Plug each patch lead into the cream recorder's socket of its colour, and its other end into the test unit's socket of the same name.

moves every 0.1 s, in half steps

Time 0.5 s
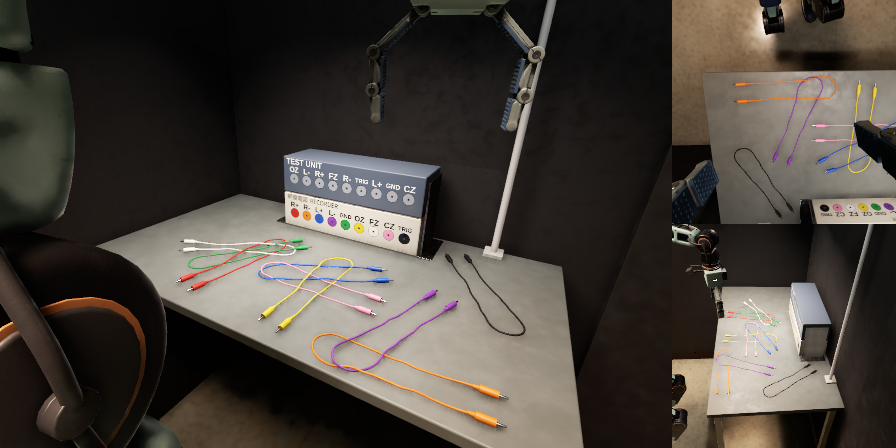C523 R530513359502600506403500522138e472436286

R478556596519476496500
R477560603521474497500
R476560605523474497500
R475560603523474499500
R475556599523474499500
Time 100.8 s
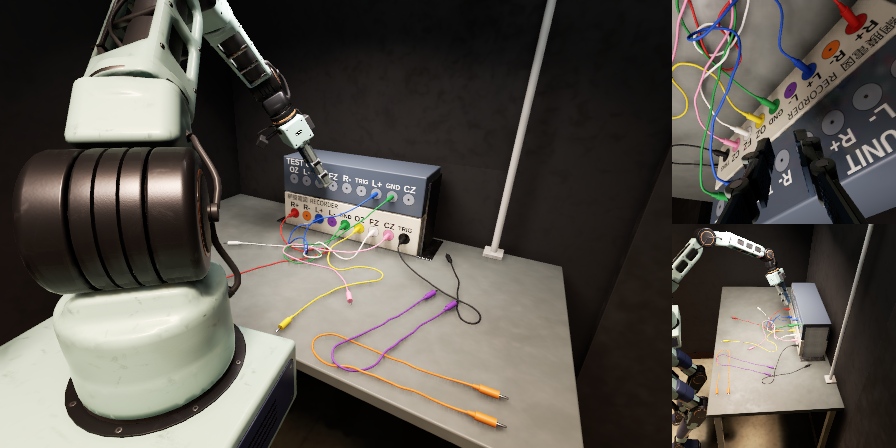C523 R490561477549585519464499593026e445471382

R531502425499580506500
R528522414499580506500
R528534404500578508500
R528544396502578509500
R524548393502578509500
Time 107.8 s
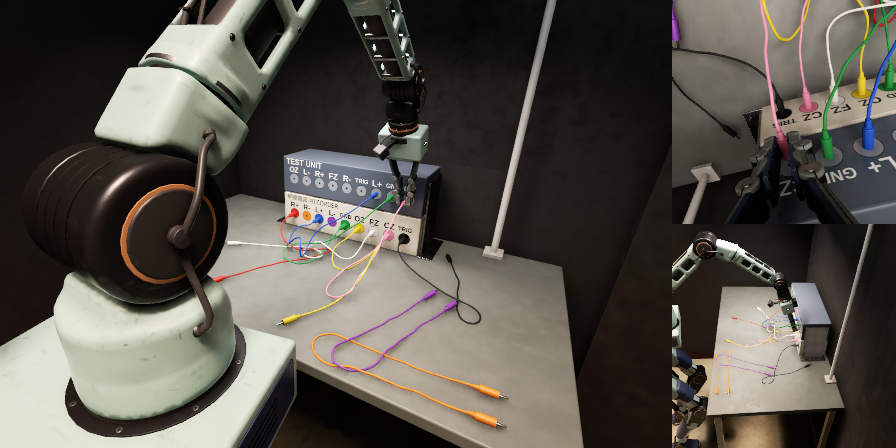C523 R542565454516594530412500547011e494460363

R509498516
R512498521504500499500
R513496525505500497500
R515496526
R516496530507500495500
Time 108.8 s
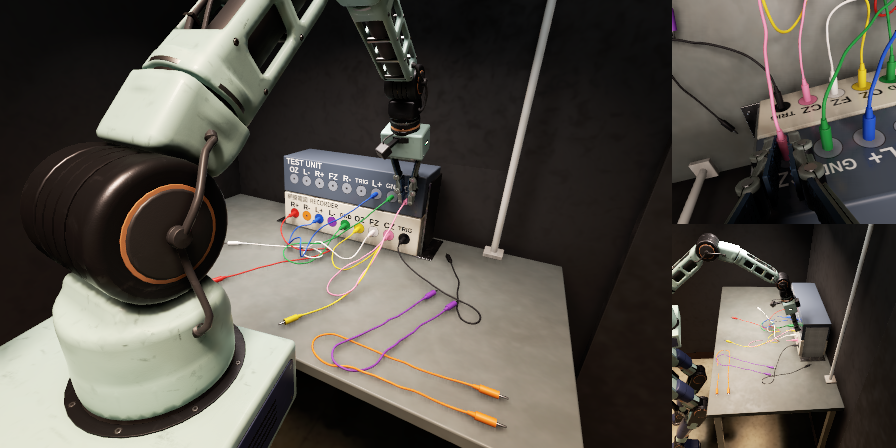C523 R544565456517594530412500547011e495462366

R498500498
hold
hold
R498500498500500502515
hold
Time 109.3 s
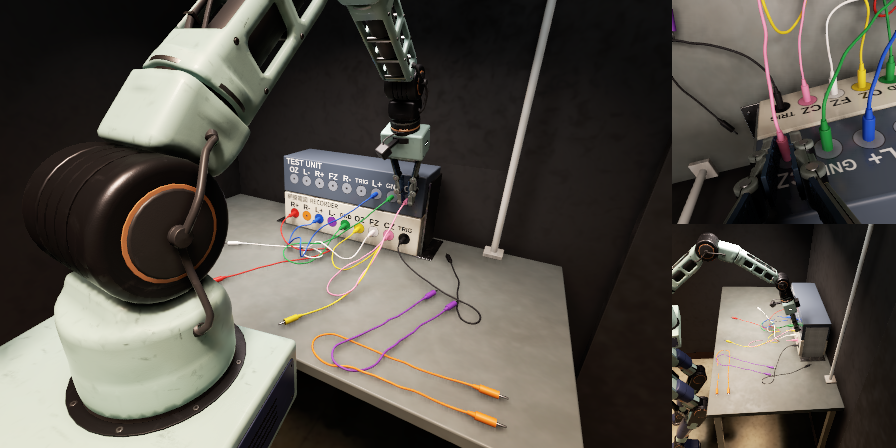C523 R543566456516594530412500547018e494462365

hold
hold
R500496500
R495478493
R492460480500502500500
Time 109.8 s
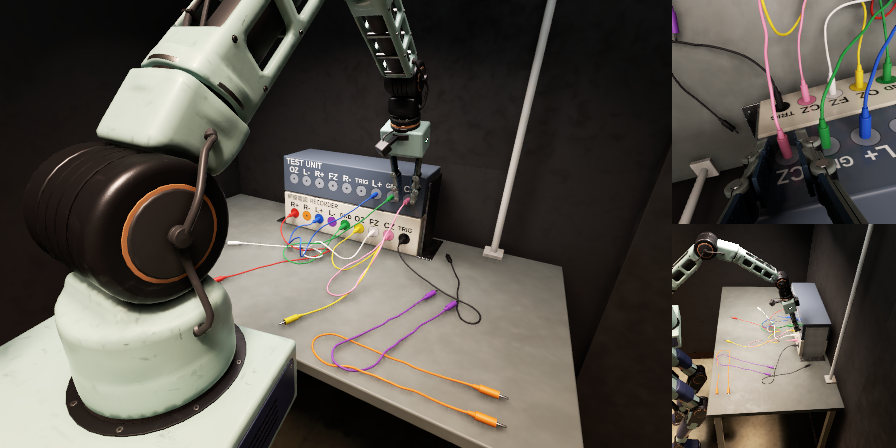C523 R543562455516594530412500548026e494461364

R493456449500512500500
R497470421500526500500
R503498398500536500500
R508524383498544500500
R511536377498548500500
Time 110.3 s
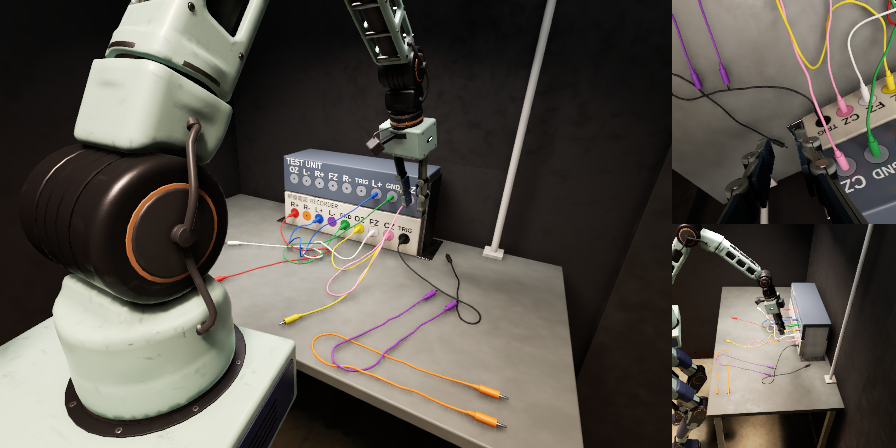C523 R543561430525594524430500572026e485449352

R510534383500548500500
R510534381498546500500
R511536379498546502500
R510536381498548502500
R510534383498548500500
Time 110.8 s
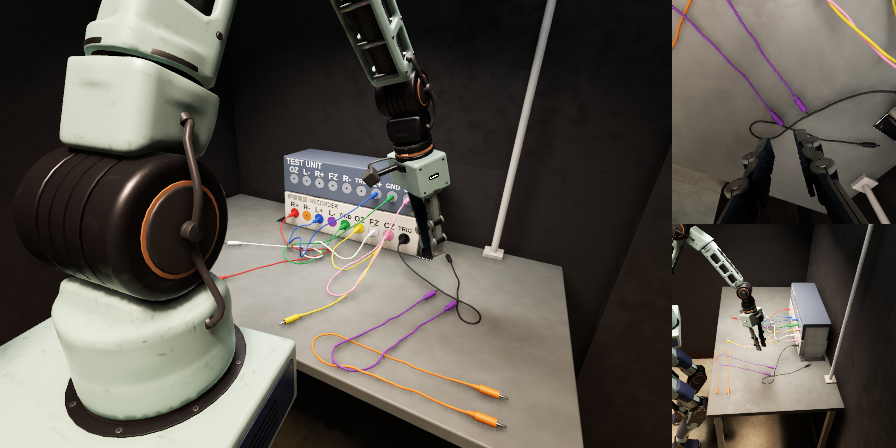C523 R547571397532594511469499595026e478444346

R508534383498546500500
R509534381498546500500
R511536379498548500500
R510534383498546500500
R510534381498546500500
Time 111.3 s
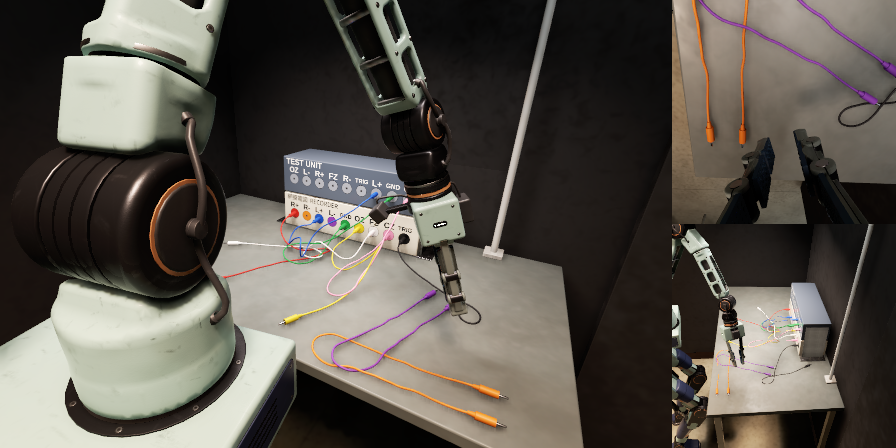C523 R549580364534594496512499599026e477444346

R509534379498548500500
R507534387500546500500
R507530397498540500500
R508522420498530500500
R505514450500520500500
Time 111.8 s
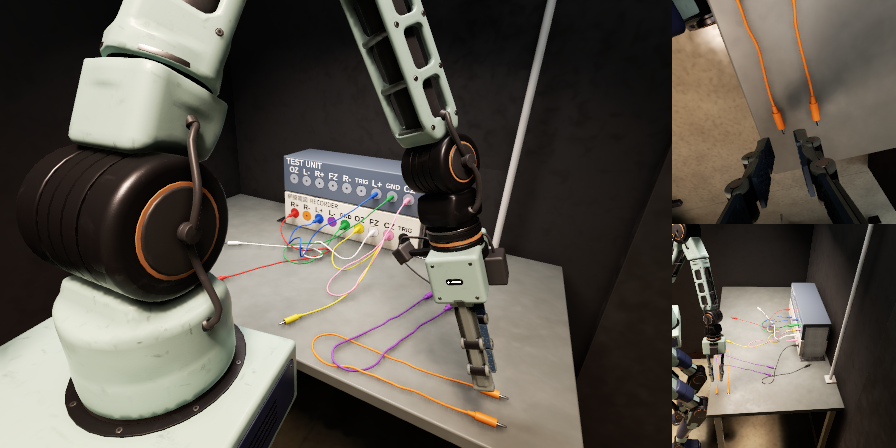C523 R552588338531594485546499589026e484447348

R502508474500512500500
hold
hold
hold
hold
hold
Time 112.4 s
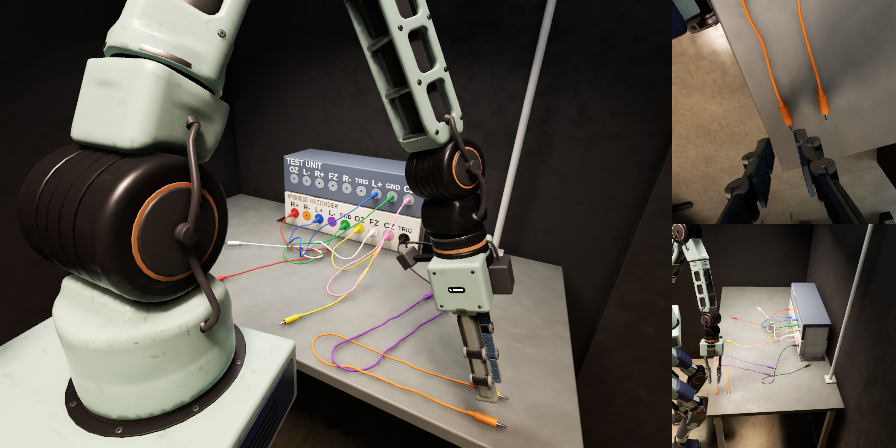C523 R552589336530594484549499587026e486447348

R502516502500496500500
R505534503500494500500
R509550504498492500500
R509554504500492500500
R505550503500494500500
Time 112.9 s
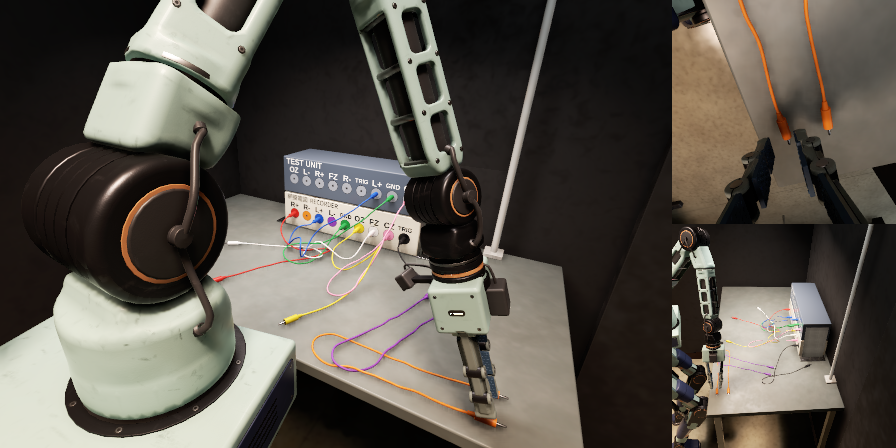C523 R553598336531594485545500590026e494453353

R502540500
R500530502
R500518500
R500510498
R498510498500500502490
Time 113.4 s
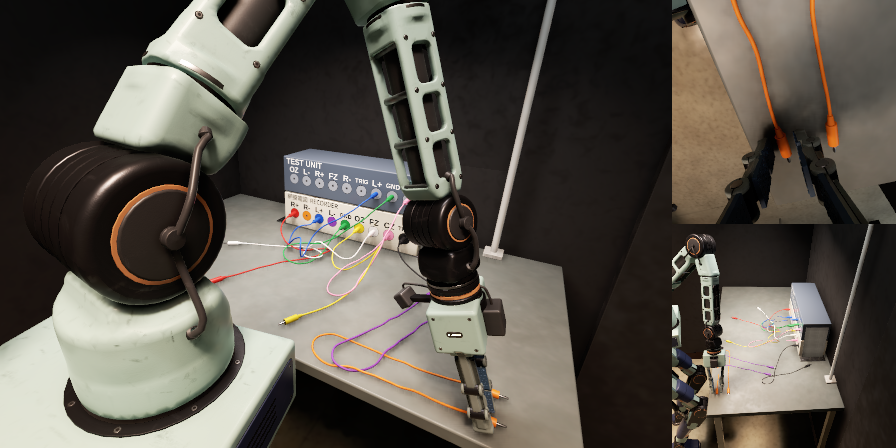C523 R554605337532594485544499590025e499458357

R500510498500500502490
R498510498500500502490
R498510498498500502479
R497508497
R497508495
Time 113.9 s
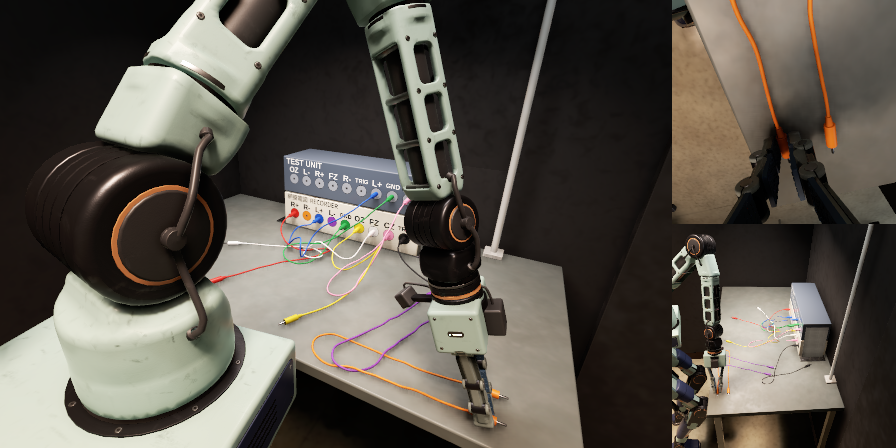C523 R554605337531594485543500590011e499458356

hold
hold
hold
hold
hold
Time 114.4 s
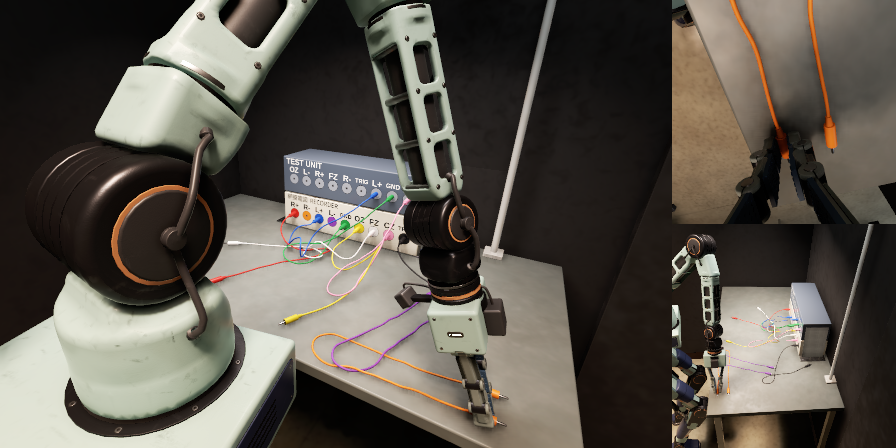C523 R554605337531594485543500590010e499458357

hold
R494486501
R490460506
R487430520500500500500
R479420530500496500500
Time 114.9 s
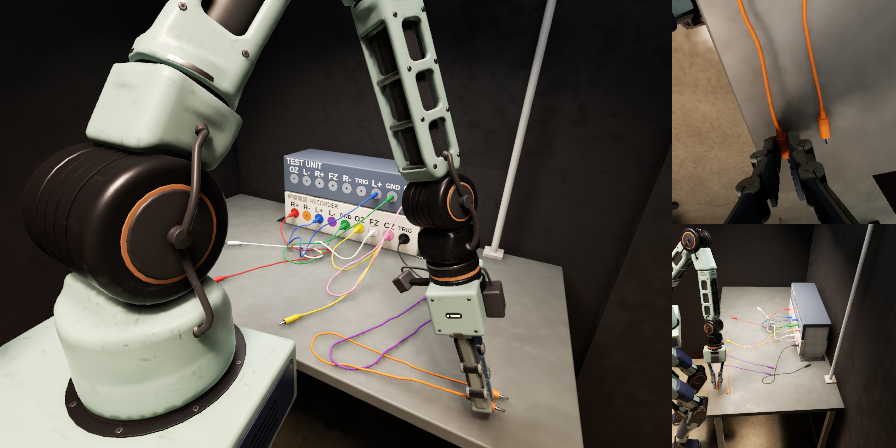C523 R552597339531594485543500590010e491452353

R460428550500488500500e412452470
R441448569500480500500
R430468585500474500500
R422484591500470500500
R420492591500468500500
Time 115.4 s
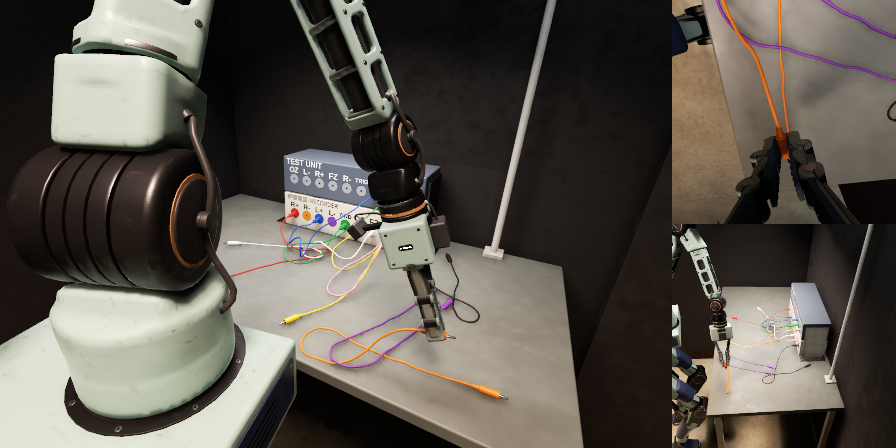C523 R536584358534594491525500597010e468443349

R420492591500468502500
R420490591500468502500
R420490593500468502500
R420490593502468500500
R420492589502468500500
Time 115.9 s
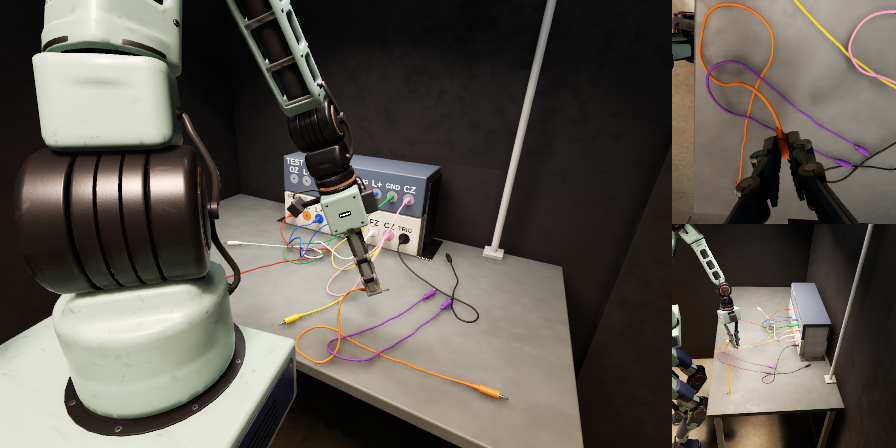C523 R514581383535594501495501600010e454443348

R420492591502468502500
R420492593500468502500
R422492593500468502500
R425492594502468500500
R431494597502466500500
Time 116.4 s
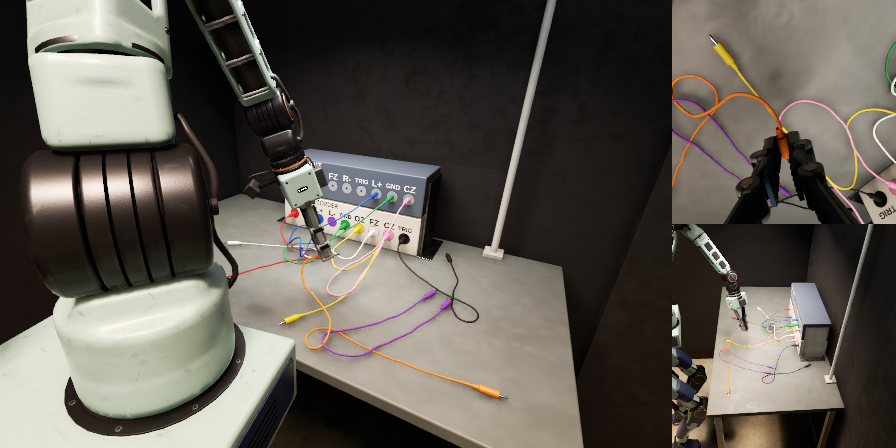C523 R492579408533594512465501594010e446445350

R432496599500464502500
R433498604502464502500
R438500603502464500500
R443500606502462500500
R447502609502462502500
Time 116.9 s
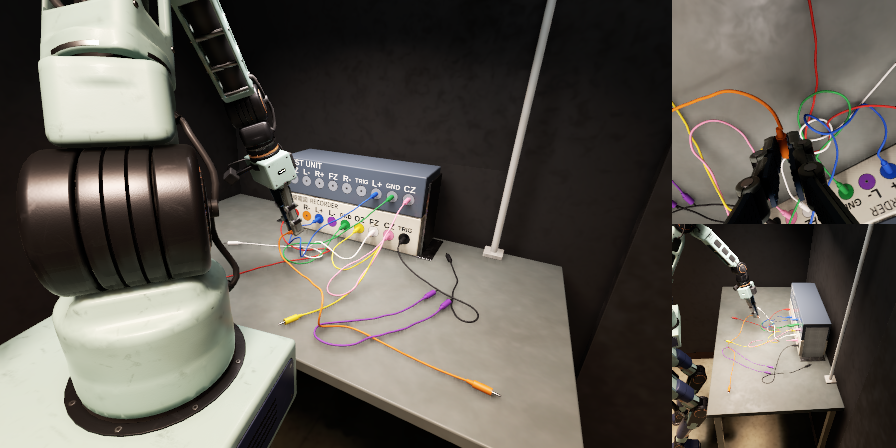C523 R473578437527594522435501576011e444451360

R452506610502464502500
R457508615502464500500
R471512619502468500500
R490516619502472500500
R514524612502480500500
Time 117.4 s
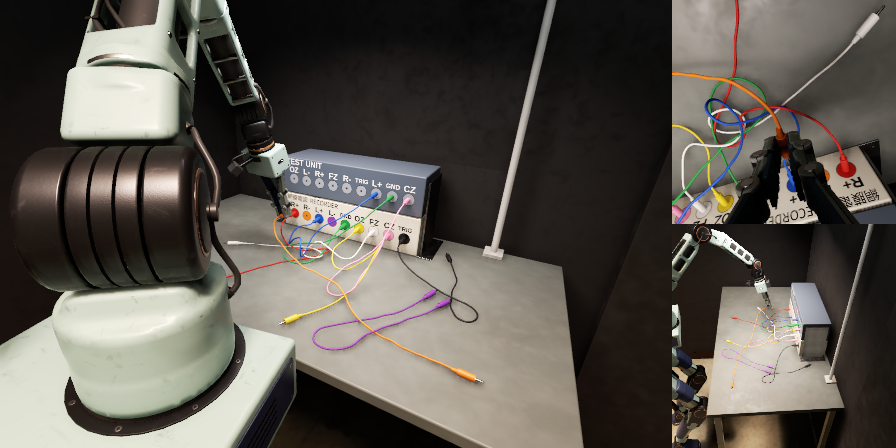C523 R464581468519594528415501553011e449464376

R530532603502488500500
R533540579502494500500
R528544556
R520540537
R515532524
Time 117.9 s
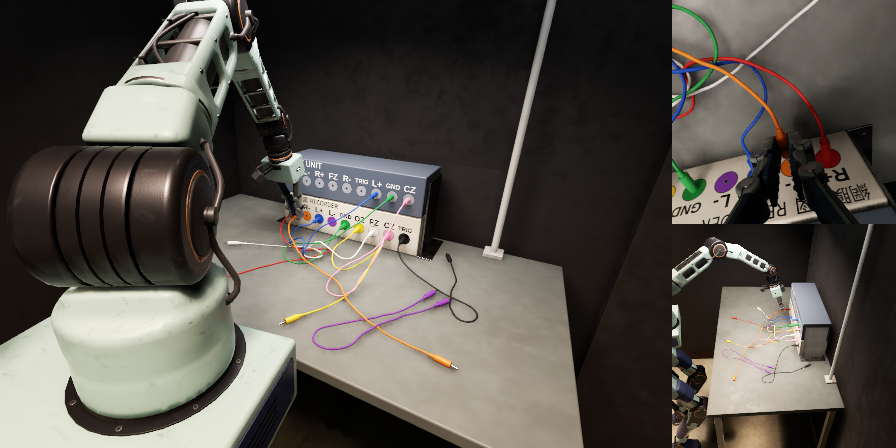C523 R470591487517594529412501548011e456482390

R509518512
R505506503
hold
hold
R501502504
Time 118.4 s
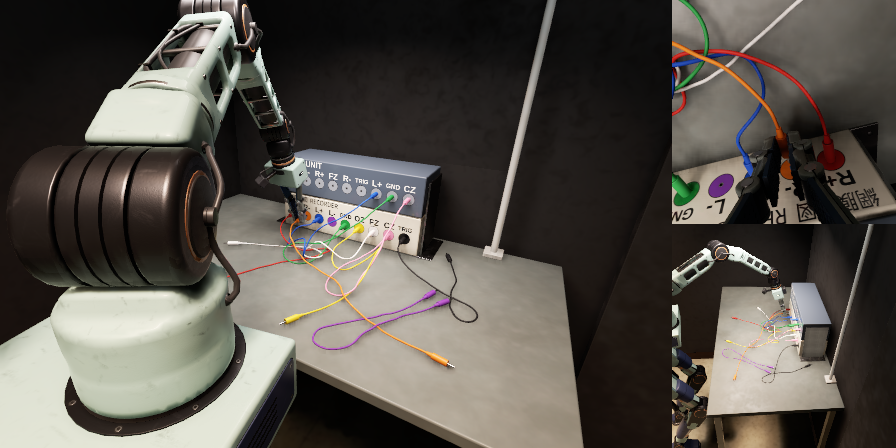C523 R472594489517594530412500548011e456485391

R504502509
R506502512
R507500514502498500500
R507500516
R509498516502500498500
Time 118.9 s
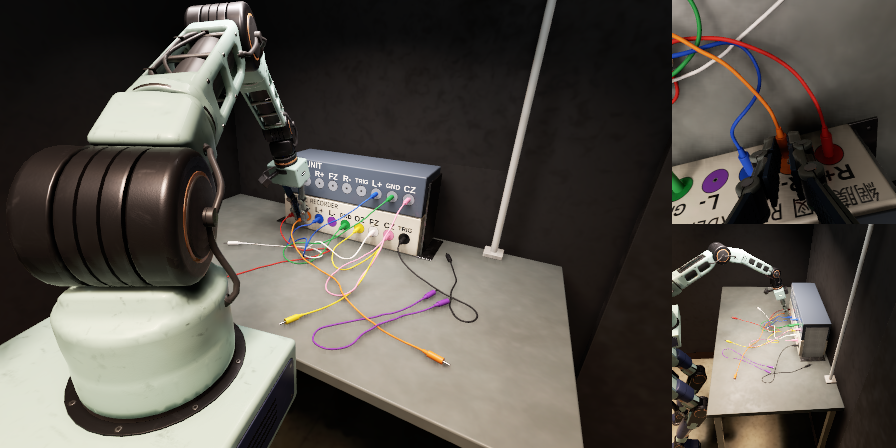C523 R473594492516594530412500548010e458488393

R512498521
R513496523504500499500
R515496526507500497500
R514496528
R512494521
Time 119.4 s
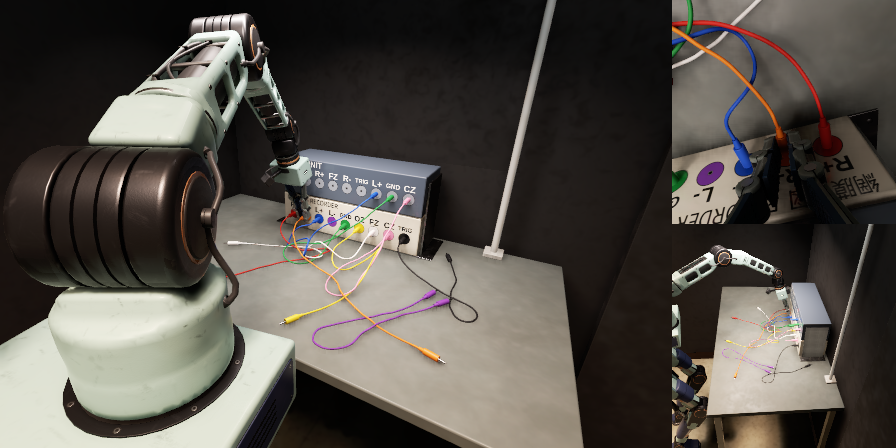C523 R474594494517594530412501548010e458491394

hold
R509496514506500499500
R505498507504500499500
R502500502502500500500
R498500498
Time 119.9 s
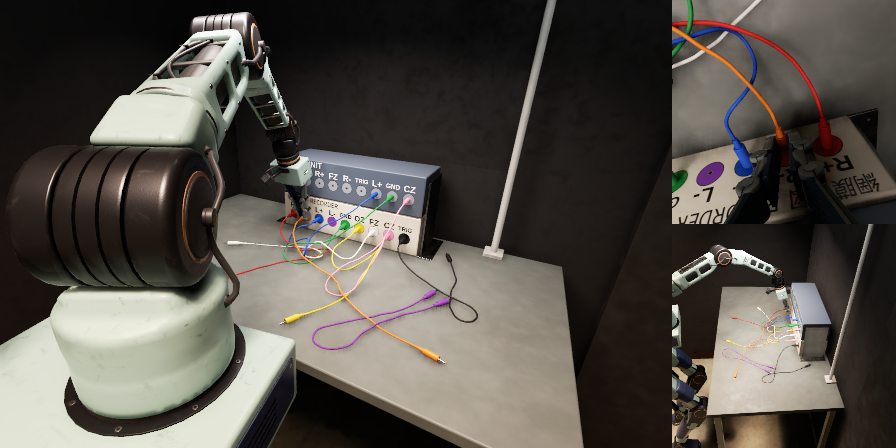C523 R474594494516594530412500548010e459490394

hold
hold
R500500498498500500515
hold
hold
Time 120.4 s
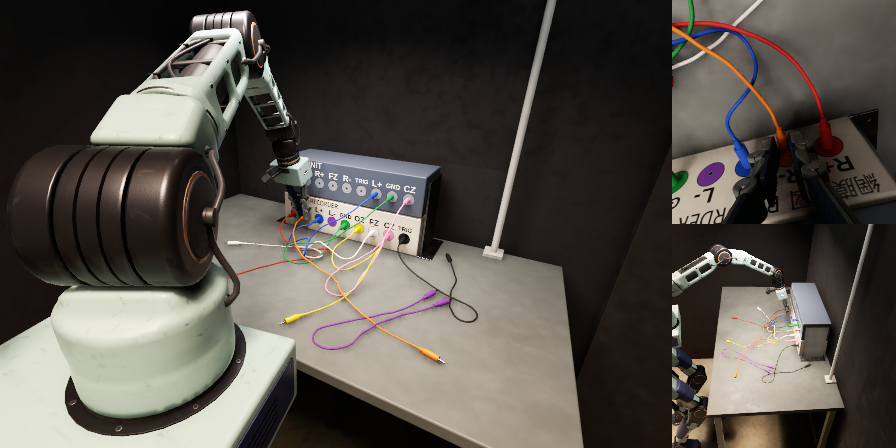C523 R474594494517594530412500548020e458490394

hold
R498496500
R495478493
R496456483
R511436470
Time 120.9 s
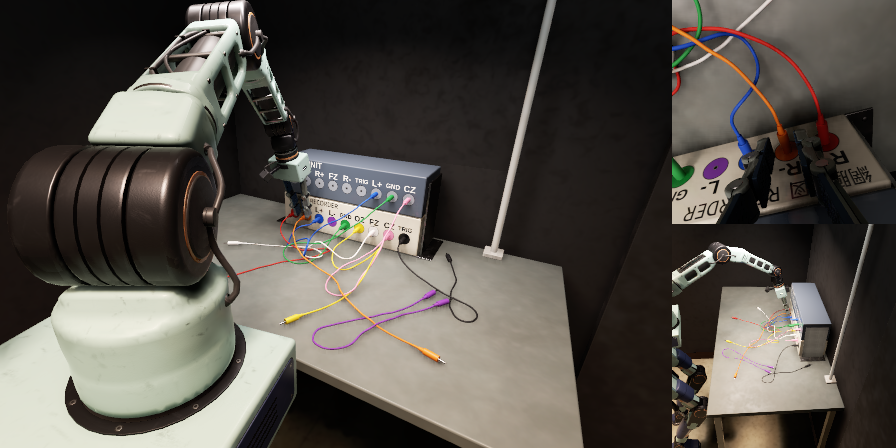C523 R474589492517594530412500548026e458485392

R534428457
R565432447
R587440444
R594448446
R597448444
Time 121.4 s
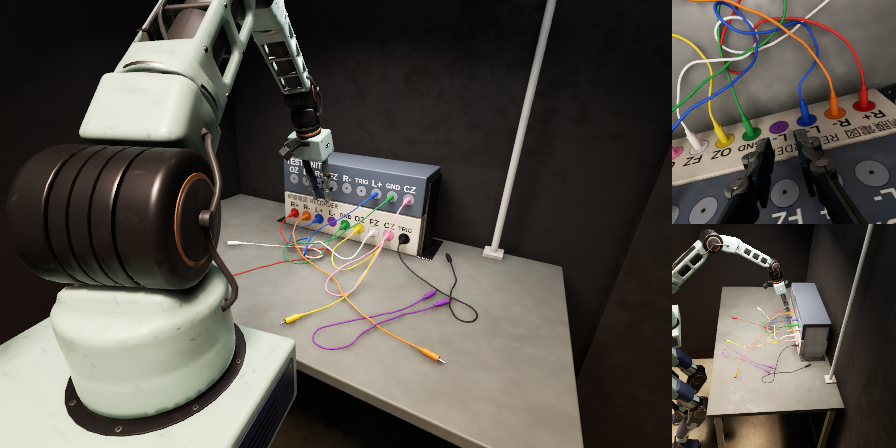C523 R492571478517594531412500548026e467467379

R595448444
R598448440
R594456439498502502500
R595462433498504502500
R593476427500506500500
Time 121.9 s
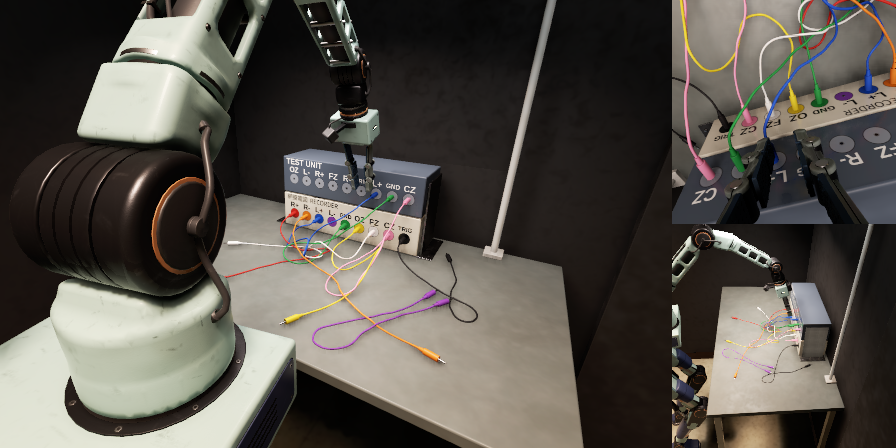C523 R518558462517594530413500549026e479456366

R592492418500508500500
R581514414500512500500
R571532412498516500500
R560550405498518500500
R550564407500520500500
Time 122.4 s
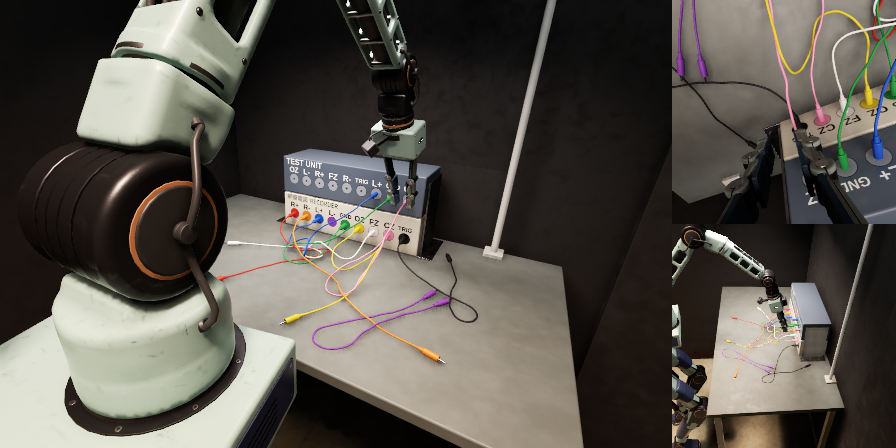C523 R540564438520594528419500559026e486451356

R541574411500520500500
R536578412498520500500
R533576417498520500500
R529568425498518500500
R523550444500514500500
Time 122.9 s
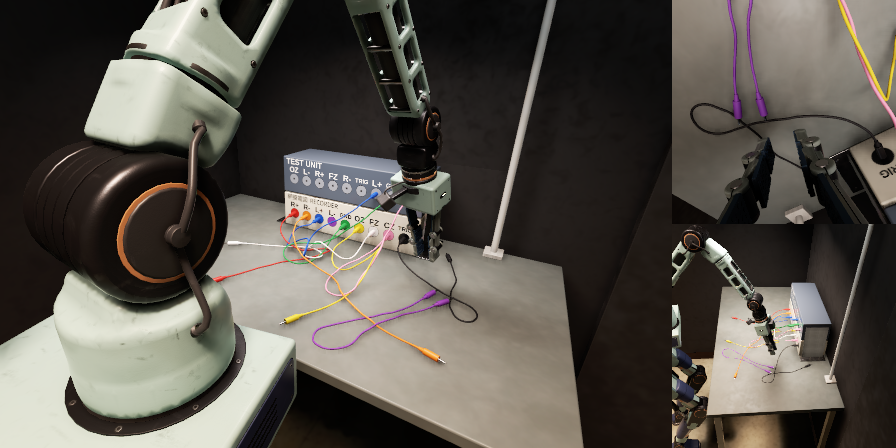C523 R550584415525594524431500573026e492453355

R515536460500510500500
R506516481
hold
R500500500
hold
hold
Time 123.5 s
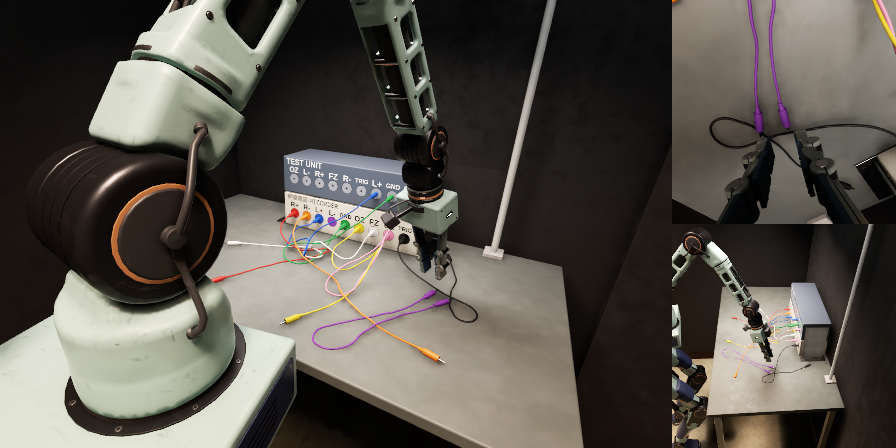C523 R552589409526594523435500576026e495454355

hold
R500516502
R501534504
R503548507
R501552506
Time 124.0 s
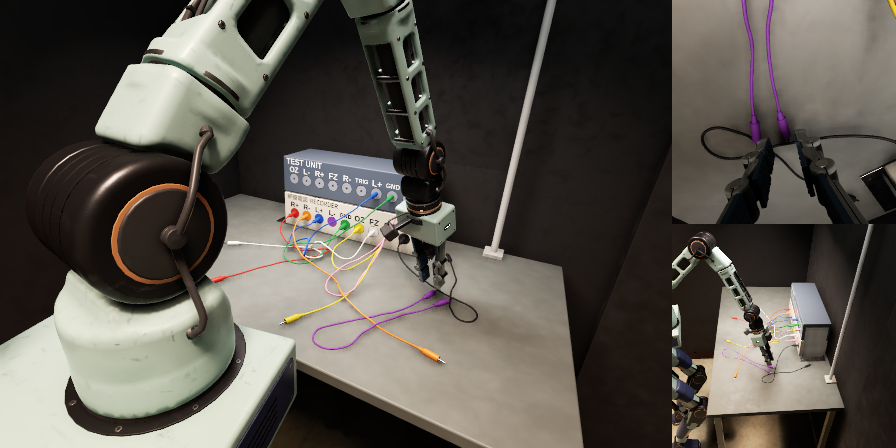C523 R552597410526594523434500576026e497458358

R499548504
R502538502
R500526500
R500518500
R500510500
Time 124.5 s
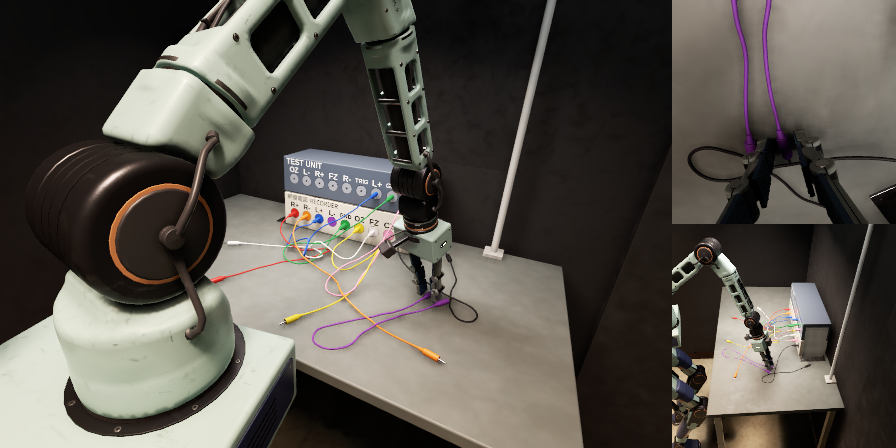C523 R552604411526594523435499576026e501463363

hold
R500508500498500500490
R500508500498500500490
R500508500500500500490
R503506495498500500483
